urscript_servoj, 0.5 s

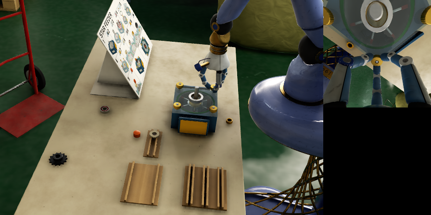R joints -23 22 -27 137 24 26 40, 366 -7 100, -2 1 -100, 45 -89 -1, 20, tips 0 -18 145, 15 8 144, -17 9 145. Torso joints 590. Base. Camera 186 1270 980, 22 -76 -61, -95 -31 4
servoj([-0.4029, 0.3846, -0.4696, 2.3907, 0.4104, 0.4532, 0.6930])
rq_move(219)
set_thumb([0.000, -0.018, 0.145])
set_index([0.015, 0.008, 0.144])
set_middle([-0.017, 0.009, 0.145])
set_torso([0.590])
set_base([0.000, 0.000, 0.0000])

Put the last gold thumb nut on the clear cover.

servoj([-0.6670, 0.4677, -0.7726, 2.3983, 0.7200, 0.5235, 1.6051])
rq_move(245)
set_thumb([0.000, -0.005, 0.139])
set_index([-0.005, -0.005, 0.132])
set_middle([0.004, -0.004, 0.132])
set_base([0.000, 0.000, 0.0002])
